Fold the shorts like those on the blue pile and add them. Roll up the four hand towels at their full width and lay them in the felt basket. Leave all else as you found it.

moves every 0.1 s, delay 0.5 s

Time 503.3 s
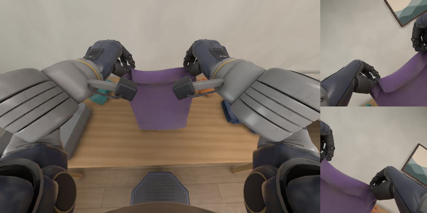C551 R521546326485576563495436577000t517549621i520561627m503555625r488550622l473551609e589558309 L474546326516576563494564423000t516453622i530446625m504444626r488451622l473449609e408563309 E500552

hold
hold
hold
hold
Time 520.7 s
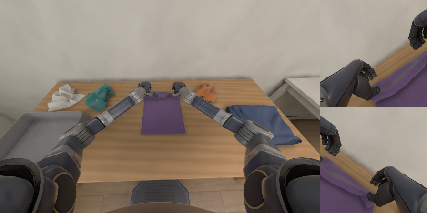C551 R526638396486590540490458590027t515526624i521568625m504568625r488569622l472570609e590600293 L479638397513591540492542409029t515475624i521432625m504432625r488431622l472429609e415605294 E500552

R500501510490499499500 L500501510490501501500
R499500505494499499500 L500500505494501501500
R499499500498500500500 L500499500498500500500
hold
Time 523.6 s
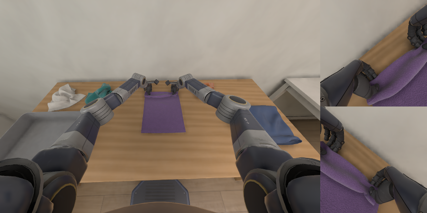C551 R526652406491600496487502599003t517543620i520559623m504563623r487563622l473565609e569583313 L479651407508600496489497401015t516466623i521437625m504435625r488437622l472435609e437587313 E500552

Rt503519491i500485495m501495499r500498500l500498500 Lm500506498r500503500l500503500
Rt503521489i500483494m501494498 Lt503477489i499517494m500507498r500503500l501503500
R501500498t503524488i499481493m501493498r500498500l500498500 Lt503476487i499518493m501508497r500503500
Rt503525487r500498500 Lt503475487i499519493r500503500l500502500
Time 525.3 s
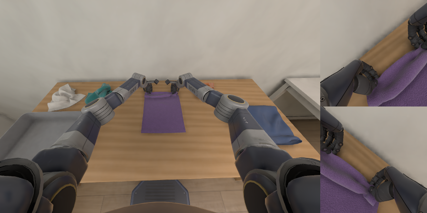C551 R526651406492600496486503599000t517545621i522558625m504557625r487553622l472555609e567582313 L479652408508600496489497401000t517455621i528444625m504445625r487448622l472446609e438587313 E500552

R500492495508500501500i498478491m500491496 L500490495507500499500t504473484m502510496
R500493494508501501500e512499496 L500490495508499499500i493522490r500501500
R500493494508501501500 L500490494509499499500t502472484
R500493493508501501500t502528485m501491496r500499500l500499500 L500491492509499499500l501501500
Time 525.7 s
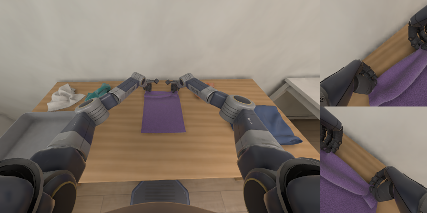C551 R526648406491600502487497599000t517545621i522558625m505557625r487552622l472554609e573582312 L479647408509600502490503401000t515453621i519442626m503446624r487449622l472447610e432586312 E500552

R500494492508501501500 L500492491509499499500
R500494492509500502500 L500492491509500499500m501510495e489507492
R500496492509500502500t502528484i493478490m500490495r500499500e509513489 L500493490509500499500
R500497492509501501500l500499500e507515488 L500495489509499499500
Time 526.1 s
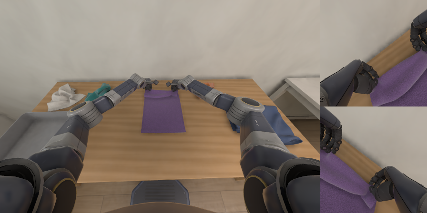C551 R526645405490599514488485598000t518545621i525558626m504556625r487552622l472554609e580582309 L479643407510599514490515402000t518454622i525443626m503447625r487451622l472449609e425588309 E500552

R500497491509501501500e505519487 L500496489508499499500
R500497492509501501500e504520486 L500496490508499499500
R500497495 L501497493
L500498497502500500500
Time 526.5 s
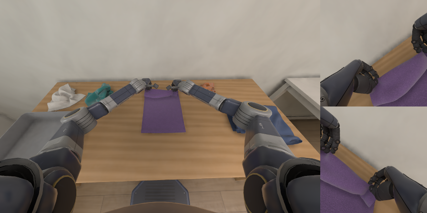C551 R526642403488596527490472595000t518546622i527558626m505556625r487551622l472553609e586585305 L479639404511595527492528404000t518453622i526443626m504447625r487451622l473450609e419592305 E500552

hold
hold
hold
R500499498501500500500
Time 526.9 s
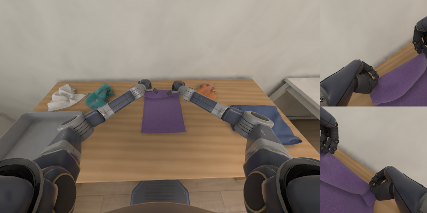C551 R526640400487591540492459591000t516547621i523558626m504556625r487550622l472552609e589593299 L479637401512591540493541409000t518453622i526443626m503447625r487451622l473450609e415599299 E500552

R500499496502500501500 L500499496501500500500
R500499493503500501500 L500499490503500500500
R500499490504500500500 L500499486504499499500
R500499489505500500500i497476490 L500499486505499499500e497511488
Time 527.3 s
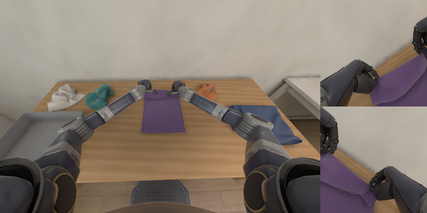C551 R526640400487591540492458591000t516547621i522558626m504556625r487550622l472552609e589594298 L479636400512590541493542410000t518453622i526443626m503447625r487451622l473450609e415600298 E500552

R500500489504500501500 L500500486505500499500e497510488
R500501489504500501500 L500502486504500500500e499512487
R500502489504500500500r500499500 L500503487503500500500
R500503488503500500500 L500504487503500500500
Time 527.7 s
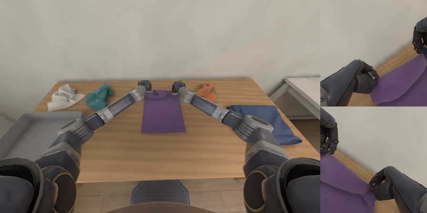C551 R526640399486589543492456589000t516547621i522558626m504556625r487550622l472552609e589596296 L479636398512589543493544410000t518453622i526443626m503447625r487451622l473450609e414602296 E500552

R500503488503501501500 L500505486503500499500
R500504489 L501507487
R500505490501500500500 L500508488501500500500
R500506490501500500500 L500508488501499500500
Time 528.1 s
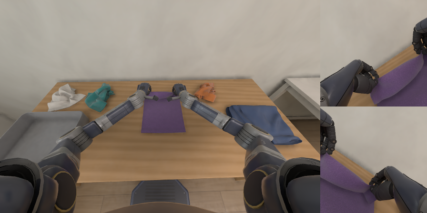C551 R526640395486586548493450586000t516547622i522558626m504555625r487550622l472552609e590603290 L479637393513586549495550414000t518453622i526443626m503447625r487451622l473450609e413607290 E500552

R500506491501500500500 L500508489501499500500
R500505492 L500509490
R500506493 L500509492
R500506494e500502496 L500509493
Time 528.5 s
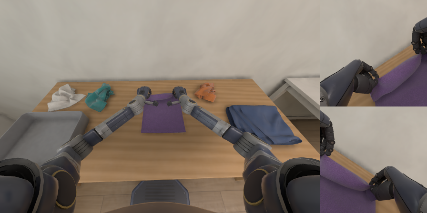C551 R526641391485584552494447584000t516547622i522558626m504555625r487549622l472552609e590609284 L479638388514584552495553415000t518453622i526443626m503447625r487451622l473450609e413613284 E500552

R500505495 L500508494
hold
hold
hold
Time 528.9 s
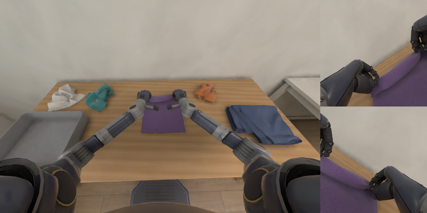C551 R526644387486584553494446584000t516547622i522558626m504555625r487549622l472552609e589612280 L479643383513584553496554416000t518453622i526443626m503447625r487451622l473450609e415617278 E500552

hold
hold
L499500499
hold
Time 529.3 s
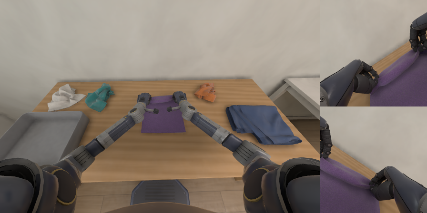C551 R526647385485584553494446584000t516547622i522558626m504555625r487549622l472552609e589613278 L479646381513584553496554416000t518453622i526443626m503447625r487451622l473450609e416619275 E500552

hold
hold
R500500498 L500499501
R500500496 L500500504
R500500495 L500500505e499496507
R500500496 L500500504e499496506
R500499497 Le499498504
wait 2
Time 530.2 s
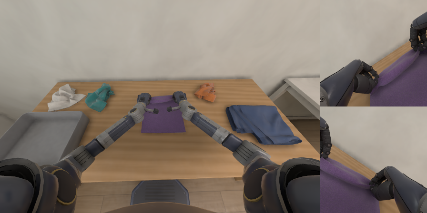C551 R526647385486584553494446584000t516547622i522558626m504555625r487549622l472552609e589613278 L479646382513584553496554416000t518453622i526442626m503447625r487451622l473450609e416619276 E500552

hold
R500496501 L500496502
R500492503t503519490i498482492m501493497r500503500l500502500 L500493504t501481490i494518493m501506497r500498500l499497500
R499492501499500500500t500500499i499495497m501501499r500508500l500508500 L500493502499500500500t498500499i496506497m501497499r500490500l499493500
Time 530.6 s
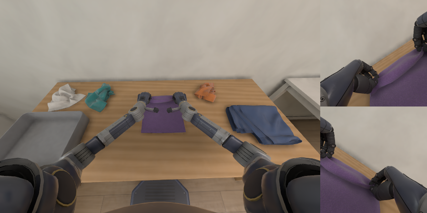C551 R526647384486584553494446584000t516547622i522558626m504555625r487549622l472552609e589614277 L479647384513584553496554416000t518453622i526443626m503447625r487451622l473450609e415618278 E500552

R499493498498500500500t499490502i499500498m500503500r500510500 L500494498498501500500t497510502i497501499m501495500l498490500
R500493496497499500500t499481503i498507499m500510500r500513500l500514500 L500493496497501500500t498520503i498492499m501487501r500487500l500487500
R500490495496499499500t500485503i498502499m500505500r500505500l500506500 L500491495496500501500t498515503i497498499m500494501r500495500l500494500
R500486496495500499500t500484501i499510500m500510500r500509500l500510500 L501486496495500501500t499517501i498489499m500489500r500491500l500492500
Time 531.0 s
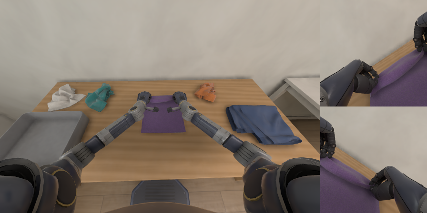C551 R526646384486584553494446584000t516547622i522558626m504555625r487549622l472552609e589614277 L479646384513584553496554416000t518453622i526443626m503447625r487451622l473450609e415617278 E500552

R499483498494500499500t500496500i500503500m500503500r500504500l501504500 L501483498494501501500t500504500i499497500m500498500r500496500l501496500
R501485502492499499500t500494500i500507501m500507501r500508500l501508500e510469523 L499484502492501501500t501506500i500492500m500493500r500491500l501491500
R501488506490499499500e508465526 L497487505490501501500l501493500
R502489508489499498500i500504500m500504500 L497489506490501501500i501496500
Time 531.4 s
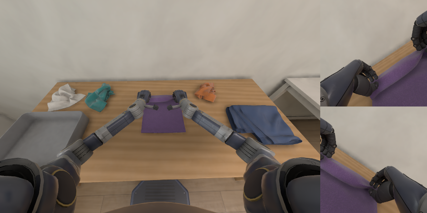C551 R526643384485585550493449586012t515534624i521561625m504562625r487561622l472563610e592610280 L479643384513586550495551414012t515466624i522439625m504438625r487439622l472438609e413615281 E500552

R502490508489499498500t500498500m500502500r500503500l500502500 L498491506490501501500t500503500i501498500m500498500r500497500l500497500
R502494511489499498500i500502500 L498495509488501501500t500502500e502473524
R500499513488499499500t500499500 L499499513487501501500i500499500
R500501515487499499500 L499501516487501502500
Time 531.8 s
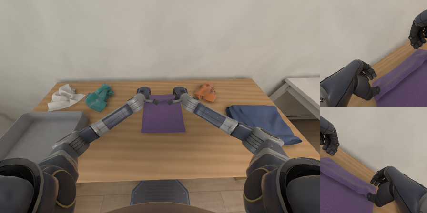C551 R526637383486590542492457590027t515526624i521567625m504567625r487567622l473569610e596601287 L479637384512590542494543410027t515474624i520433625m504433625r487433622l472432610e410609287 E500552

R500501514487499498500 L499502514487501502500
R499500508492499499500 L500500508
L500499501498500500500
hold
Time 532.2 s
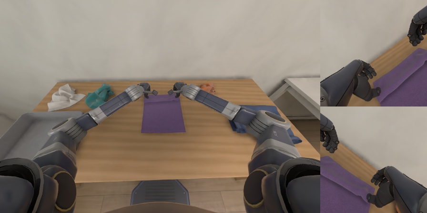C551 R527635388489596524489475596034t515522624i521571625m504571626r487572622l473574610e596587297 L478634387511596524491525404035t515478624i521429625m504429626r487428622l472426610e409598296 E500552

hold
hold
hold
R500500500 L500500500
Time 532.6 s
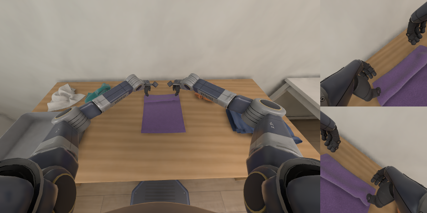C551 R527636392490599509487490599035t515522624i521572626m504571626r487573622l473574610e590579304 L478636391509599510490510401035t515478625i521428625m504429626r487427622l472426610e414590304 E500552

R500500500
hold
hold
R499508506498500500500t500498500i500501500m500502500r500501500l500502500 L501508504498500500500t500501500i500499500m500498500r500499500l500498500
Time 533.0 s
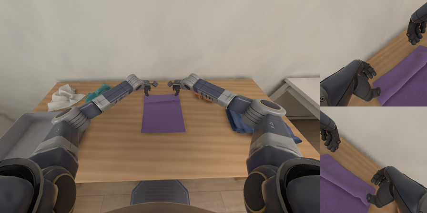C551 R527635392490599509488490599035t515522624i521572626m504571626r487573622l473574610e591579304 L478635392509599510490510401035t515478625i521428625m504429626r487427622l472426610e414590304 E500552

R497516513495500499500 L502516510495501500500
R497519516494499499500e475499514 L502520513493501500500
R498519515494499499500t500502500i500498500m500498500r500498500l500499500 L502519513494500501500t500498500m500501500r500502500l500502500
R499519509495500499500t500502500 L501519507496500501500t500494499i500502500m500503499
R499519501497500500500t500501500m500499500l500498500 L501519501497500500500t500498500
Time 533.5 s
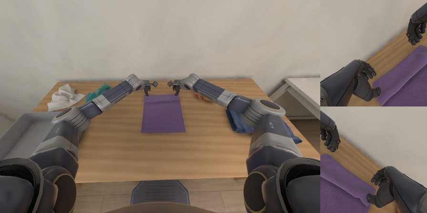C551 R527636392490599509488490599035t515522624i521572626m504571626r487573622l473574610e590579304 L478635392509599510490510401035t515478625i521428625m504429626r487427622l472426610e414590304 E500552

R500516498498500500500t500501500m500499500 L500517498498500500500t500496500
R500513498498500499500 L500513498498500501500t500502500e507500501
R500507499 Lt500502500
L499503499t500503500
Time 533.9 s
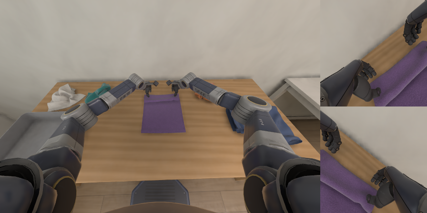C551 R526644399491600500486498599037t515521624i521573626m504573626r487573622l473575610e581580309 L479644397509600500489501401037t515479625i521427625m504427626r487427622l472424610e422589308 E500552

L499504499500500500500t500504501m500500501
hold
Rt500501500i500497500m500498500r500498500l500499500 Lt500502501i500501500m500501500r500502500l500501500
Rt500504499i500496499r500493500l500493500 L500503499t500496500i500503500r500506500l500506500
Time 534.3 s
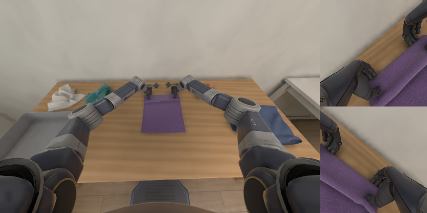C551 R526651399492600496486503599033t515523624i521571626m504571626r487571622l473574610e576583310 L479651397508600496489497401030t515474624i521429625m504430625r487429622l472426610e426590309 E500552

R500503500t501512498i500493499m500496499 Lt501487497i500507499m500504499
Rt502522494i500489497m500494498l500494500 L500503500t502476492i499513497m500507498r500505500l500505500
R500502501500500500500t503531489i500485495m500492497r500497500 L500503501500500500500t503468487i499516495m500510497l500503500
Rt503531487i500484494m501491497r500497500l500497500 L500502501t503472488i499515495m500509497r500503500l500503500
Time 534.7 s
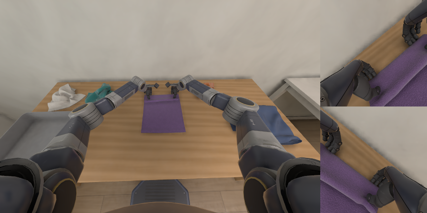C551 R526651400492600495486503599033t515523624i521571626m504571626r487571622l473574610e575583311 L479651398508600496489497401031t515475624i521429625m504429626r487429622l472426610e426590310 E500552

R500501500i499486495m501492497r500496500l500496500 L499500501500500500500t502480491i500513496m500508498r500503500l500504500
R500500500500500500500t502518492i499486495m500493498 Lt502481491i500514495r500504500l500504500
R500499500499500500500t502518491i499485495m500493498r500497500l500497500 L499500500499500500500t502480491i500515495m500507498r500504500l500504500
R500499500t502519491i500483495m500492498r500497500l500497500 Lt502479490i499516495m501508498r500504500l500503500
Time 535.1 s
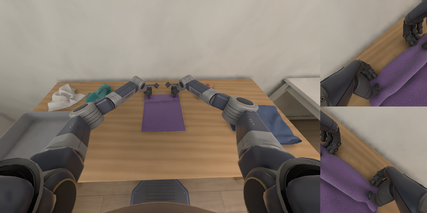C551 R526651400492600495486504599015t516534622i521563624m504566624r487565622l472567610e575583311 L479651398508600495489496401012t516463621i521438624m504434624r487435622l472432610e427590310 E500552

R500500500t502520490i500482494m501491497r500497500 L500500501i499517494l500503500
R500500500t502520490r500497499l500497500 Li499517494m501508497r500503500l501503500
Rt501519491i498483494m500491497r500497499l500497500 L499501499t501481491i500516494m500508497r500503500
Rt501516493i498485495m500492498 Lt501484493i500514495m500507498l500502500
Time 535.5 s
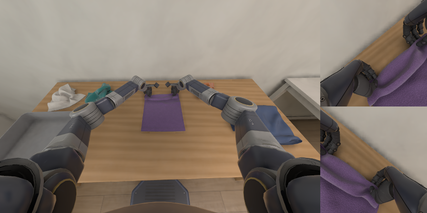C551 R526652401492600495486504599002t517544619i520561624m504562624r487561622l472563610e574583311 L479651399508600495488496401002t517456619i521439624m504439624r487438622l472437610e427590310 E500552

Rt501521490i498483493m500491497r500498500 Lt502479490i499517494m500509497
Rt502524488i499480492m501490496r500498500l500498500 Lt502476487i499519492m500510496r500502499l500502500
Rt502525487r500498500 Li499520492
Rm500489496r500498500 Lt502475487m501510496
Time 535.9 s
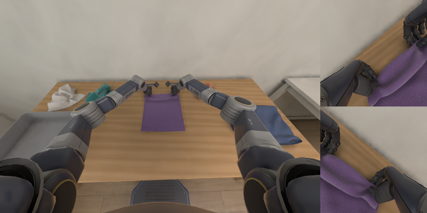C551 R526652401492599494486505599001t518544620i522560625m505560624r487557622l472559610e573583311 L479651399508599494488495401001t517456620i520439625m504440624r487442622l472441610e428589310 E500552

Ri499479491r500498500l500499500 Li498520492m501510496
Rt503525486m500489495l500499500 Lt502475486r500502500l500501500
Rt502526486i498478491m501489495l500498500 Lt502475486i498521492m501511496
R500501499499500500500r500499500 Ll500501500
Rt501526486i494480492 Li500522491l500501500
Rt501527486m501489495r500498500 Lt502474485i500522491m501511495r500502500l500502500
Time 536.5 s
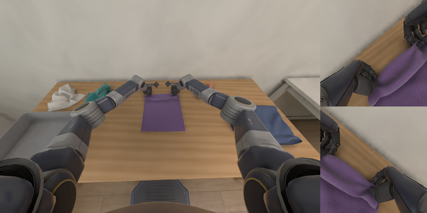C551 R526651401492599494486505599000t517544621i521559625m504559625r487554622l472556610e573583312 L479651399508600494488495401000t518455621i522439625m504441625r487445621l473443610e428589310 E500552

R500499498501500500500l501499500 L499500498
R501496498504500500500i495479491m501489495 L500496497503500500500t501473485m500511495
R501493498506501500500t503527485r500499500 L500492497506499500500i498522491
R500490498507501501500i497477490m501489495l500499500 L499490497507499500500
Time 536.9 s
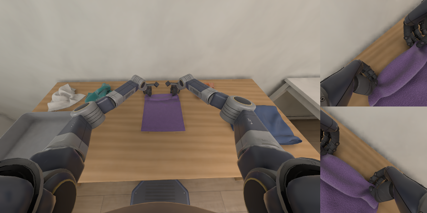C551 R526651401492599494486505599000t519544621i527557625m504558625r487553622l472554610e573583312 L479651399508600495488496401000t517455621i520440625m504441625r487446622l472444610e428589310 E500552

R501489497508501501500e513497496 L499489496507499499500t502473485
R501491494509501501500r500499500 L500490494508499499500r500501500l500501500
R500491492510500502500 L500491492510499499500m501510496
R500492490510500502500m501488495 L500491491510500499500i496523491
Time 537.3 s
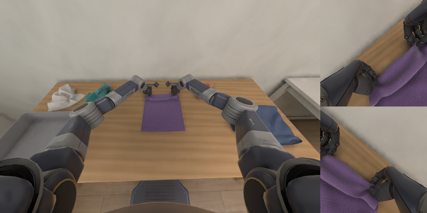C551 R526651401492600496486503599000t516545621i523559626m504557625r487551622l473553610e574583311 L479650399508600496488497401000t518455621i521440626m504443625r487448622l472446610e427589310 E500552

R500492489510501501500 L500491490510500499500i496523490e487508489
R500494487510501501500 L500493488511499499500t500473484i495523490m501510495r500501500l500501500e488512486
R500495486511501502500t504527485i498476490l500499500 L500495486511499498500t501472484e490517483
R500496485511501502500 L499496485511499499500t502474485i500524489
